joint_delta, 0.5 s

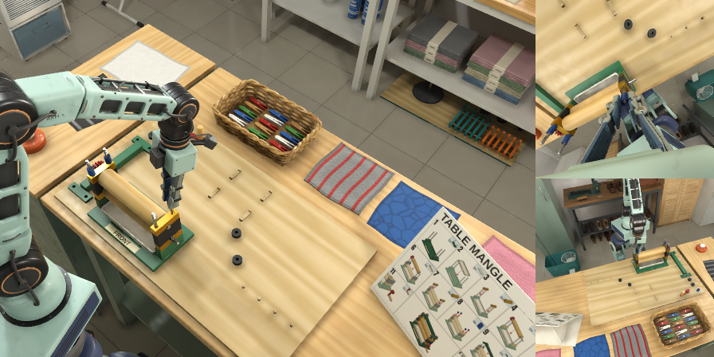R joints 33 11 6 115 -1 65 6, 343 -165 227, -16 9 -98, -55 -83 1, 16. Torso joints 415. Base. Camera -270 -619 1253, 58 20 -79, 37 -93 3

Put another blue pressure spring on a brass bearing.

R497528498521497451502493 B500500500
